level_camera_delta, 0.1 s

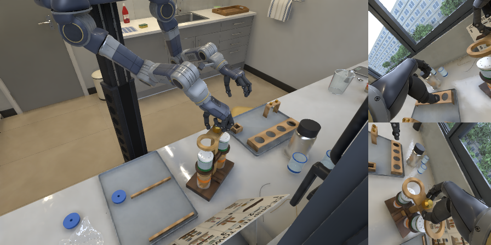R 113 494 562, 0 100 -1, 99 0 -11, 40, tips 15 19 124, 24 74 126, 6 74 125, -10 40 65, -21 39 60. L 236 489 781, 32 91 -28, -68 43 60, 72, tips 15 -3 125, 24 -90 125, 6 -90 125, -10 -40 66, -22 -39 59. Base. Camera 800, -1 64 77, 100 1 0

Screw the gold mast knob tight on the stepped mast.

R500500500501442501499t500500500i500500500m500500500r500501500l500500500 L500500500500500500501t500501500i500500500m500500500r500500500l500500500
